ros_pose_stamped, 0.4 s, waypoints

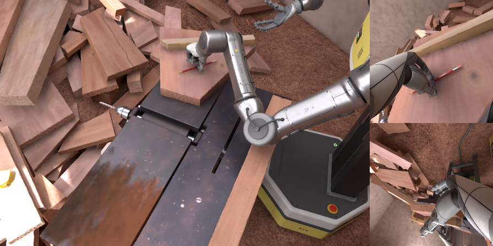R 481 -389 846, 91 35 21, 16 18 -97, 104, tips 9 -10 133, 25 113 135, 7 113 135, -11 113 131. L 665 44 827, 0 0 -100, -74 67 0, 0, tips 18 -41 122, 20 -60 123, 7 -48 70, -11 -45 62. Camera 416 952 1678, 19 -58 -79, -95 -32 0
right_pose: {position: {x: 0.4811, y: -0.3892, z: 0.8458}, orientation: {x: -0.495, y: 0.384, z: -0.404, w: 0.667}}
right_gripper: {position: 0.1037}
right_thumb: {thumb_x: 0.0088, thumb_y: -0.0098, thumb_z: 0.1331}
right_index: {index_x: 0.0250, index_y: 0.1126, index_z: 0.1348}
right_middle: {middle_x: 0.0065, middle_y: 0.1128, middle_z: 0.1350}
right_ring: {ring_x: -0.0113, ring_y: 0.1132, ring_z: 0.1313}
left_pose: {position: {x: 0.6654, y: 0.0435, z: 0.8267}, orientation: {x: 0.406, y: -0.914, z: -0.001, w: 0.001}}
left_gripper: {position: 0.0000}
left_thumb: {thumb_x: 0.0182, thumb_y: -0.0414, thumb_z: 0.1220}
left_index: {index_x: 0.0197, index_y: -0.0605, index_z: 0.1232}
left_middle: {middle_x: 0.0071, middle_y: -0.0478, middle_z: 0.0698}
left_ring: {ring_x: -0.0108, ring_y: -0.0451, ring_z: 0.0622}

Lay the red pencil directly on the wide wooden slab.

right_pose: {position: {x: 0.4810, y: -0.3892, z: 0.8459}, orientation: {x: -0.496, y: 0.384, z: -0.404, w: 0.666}}
right_thumb: {thumb_x: 0.0093, thumb_y: -0.0097, thumb_z: 0.1330}
right_index: {index_x: 0.0253, index_y: 0.1122, index_z: 0.1347}
right_middle: {middle_x: 0.0065, middle_y: 0.1128, middle_z: 0.1349}
right_ring: {ring_x: -0.0112, ring_y: 0.1134, ring_z: 0.1308}
left_pose: {position: {x: 0.6645, y: 0.0538, z: 0.8745}, orientation: {x: 0.414, y: -0.910, z: 0.002, w: -0.006}}
left_gripper: {position: 0.0163}
left_thumb: {thumb_x: 0.0156, thumb_y: -0.0271, thumb_z: 0.1220}
left_index: {index_x: 0.0172, index_y: -0.0749, index_z: 0.1231}
left_middle: {middle_x: 0.0071, middle_y: -0.0476, middle_z: 0.0773}
left_ring: {ring_x: -0.0108, ring_y: -0.0439, ring_z: 0.0687}
